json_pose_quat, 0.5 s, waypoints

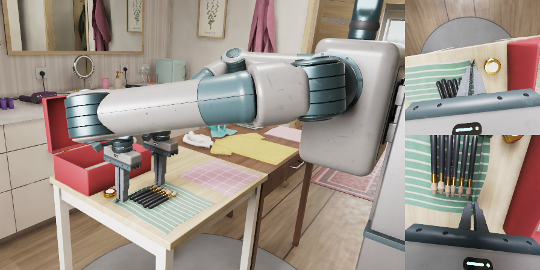R 622 70 13, 1 0 -100, 100 0 1, 7. L 626 242 13, 1 0 -100, 100 0 1, 6. Base. Camera -111 859 534, 55 -78 -30, -80 -59 7
{"right": {"position": [0.622, 0.070, 0.013], "rotation": [0.002, 0.708, 0.706, 0.002], "gripper": 0.007}, "left": {"position": [0.626, 0.242, 0.013], "rotation": [0.001, 0.708, 0.706, 0.003], "gripper": 0.006}, "base": [0.000, 0.000, 0.000]}

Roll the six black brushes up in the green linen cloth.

{"right": {"position": [0.622, 0.070, 0.010], "rotation": [0.001, 0.708, 0.707, 0.001], "gripper": 0.006}, "left": {"position": [0.626, 0.243, 0.011], "rotation": [-0.001, 0.709, 0.705, 0.002], "gripper": 0.007}}
